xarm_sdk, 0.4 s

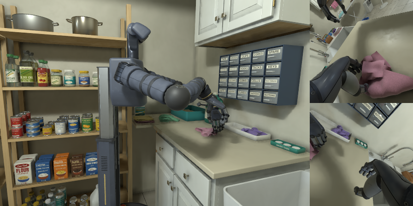R 527 -129 1068, 0 0 -100, 100 7 0, 43, tips 15 18 124, 21 76 125, 4 76 125, -13 76 122, -28 78 109. L 592 149 943, 9 4 -99, -3 100 4, 43, tips 15 -18 124, 21 -76 125, 4 -76 126, -13 -76 121, -28 -78 109. Base. Camera 288 -1078 1286, -9 99 -13, 100 10 1
right.set_servo_cartesian([527.2, -128.9, 1067.6, -179.9, 0.1, 93.8])
right.set_gripper_position(380)
right.move_thumb(14.9, 17.8, 124.3)
right.move_index(21.1, 75.5, 125.2)
right.move_middle(4.1, 76.0, 125.1)
right.move_ring(-12.8, 76.0, 121.9)
right.move_little(-27.7, 77.8, 109.1)
left.set_servo_cartesian([591.6, 149.3, 942.7, 177.8, 5.3, -178.4])
left.set_gripper_position(384)
left.move_thumb(15.1, -17.7, 124.3)
left.move_index(21.0, -75.8, 125.3)
left.move_middle(3.7, -76.3, 125.8)
left.move_ring(-12.5, -75.9, 121.4)
left.move_little(-27.7, -77.9, 109.0)
base.move(0.0, 0.0, 0.0)

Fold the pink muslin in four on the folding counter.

right.set_servo_cartesian([527.1, -128.8, 1067.6, -179.9, 0.1, 93.8])
right.set_gripper_position(382)
right.move_thumb(15.0, 17.7, 124.3)
right.move_index(21.1, 76.1, 125.2)
right.move_middle(4.1, 76.1, 125.0)
right.move_ring(-12.7, 76.1, 121.9)
right.move_little(-27.7, 78.0, 109.0)
left.set_servo_cartesian([586.9, 152.6, 981.1, 178.6, 4.6, -174.7])
left.move_thumb(14.9, -16.9, 124.2)
left.move_index(21.4, -75.9, 125.3)
left.move_middle(3.6, -76.3, 125.8)
left.move_ring(-12.5, -76.1, 121.4)
left.move_little(-27.7, -78.1, 109.0)
